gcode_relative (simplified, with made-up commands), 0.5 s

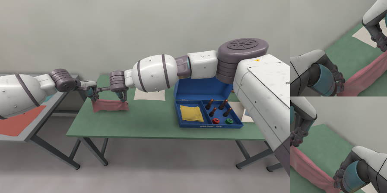R 714 149 128, 0 -1 -100, 100 9 0, 0, tips 20 48 154, 29 62 155, 6 60 155. L 723 337 129, 1 0 -100, -99 16 -1, 0, tips 22 -47 154, 33 -62 155, 6 -60 155. Base. Head 0 44. Camera 198 0 646, 72 0 -69, 0 -100 0

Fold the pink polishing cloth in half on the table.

T1 G91 G1 X24.5 Y-0.1 Z23.6 A0.0 B0.0 C0.0 S0.4
T2 G91 G1 X24.7 Y0.1 Z23.3 A0.0 B0.0 C0.0 S0.5
